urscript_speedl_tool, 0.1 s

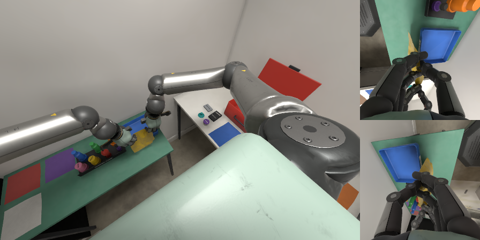R -165 609 384, -29 95 13, 49 26 -83, 0, tips 0 -6 145, 23 -6 143, 0 8 149, -23 -6 144. L -263 612 316, 3 94 33, -58 -25 77, 0, tips 0 3 145, 23 7 144, 0 -11 149, -23 3 144. Base. Camera 808, 0 82 58, 100 0 0

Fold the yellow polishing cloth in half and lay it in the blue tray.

speedl(in_tool([0.004, -0.015, 0.014, 0.00, 0.00, 0.00]), a=5) # right
rq_move(255) # right
set_thumb([0.000, 0.000, 0.000]) # right
set_index([0.000, 0.000, 0.000]) # right
set_middle([0.000, 0.000, 0.000]) # right
set_ring([0.000, 0.000, 0.000]) # right
speedl(in_tool([0.000, 0.015, 0.014, 0.00, 0.00, 0.00]), a=5) # left
rq_move(255) # left
set_thumb([0.000, 0.000, 0.000]) # left
set_index([0.000, 0.000, 0.000]) # left
set_middle([0.000, 0.000, 0.000]) # left
set_ring([0.000, 0.000, 0.000]) # left
set_base([0.194, -0.025, -0.01])
